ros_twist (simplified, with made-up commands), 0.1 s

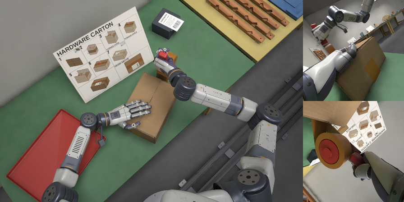R 678 -273 1067, 81 -58 -6, 54 78 -31, 0, tips 24 73 95, 21 80 127, 5 38 69, -10 31 65, -15 30 94. L 521 -49 850, -13 -58 -80, 4 81 -59, 36, tips 63 -92 61, 26 -138 103, 5 -147 109, -16 -139 103, -38 -120 89. Base. Camera 140 47 2030, 34 -16 -93, -43 -90 0

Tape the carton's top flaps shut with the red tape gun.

right_twist: {linear: {x: 0.005, y: 0.004, z: 0.043}, angular: {x: 0.00, y: 0.00, z: 0.00}}
right_gripper: {position: 0.000}
right_thumb: {thumb_x: -0.002, thumb_y: 0.004, thumb_z: -0.011}
right_index: {index_x: 0.000, index_y: 0.000, index_z: 0.000}
right_middle: {middle_x: 0.009, middle_y: -0.009, middle_z: -0.020}
right_ring: {ring_x: 0.000, ring_y: 0.000, ring_z: 0.000}
right_little: {little_x: 0.002, little_y: -0.001, little_z: -0.012}
left_twist: {linear: {x: 0.000, y: 0.000, z: 0.000}, angular: {x: 0.00, y: 0.00, z: 0.00}}
left_gripper: {position: 0.033}
left_thumb: {thumb_x: 0.000, thumb_y: 0.000, thumb_z: 0.000}
left_index: {index_x: 0.000, index_y: 0.000, index_z: 0.000}
left_middle: {middle_x: 0.000, middle_y: 0.000, middle_z: 0.000}
left_ring: {ring_x: 0.000, ring_y: 0.000, ring_z: 0.000}
left_little: {little_x: 0.000, little_y: 0.000, little_z: 0.000}
cmd_vel: {linear: {x: 0.000, y: 0.000}, angular: {z: 0.00}}
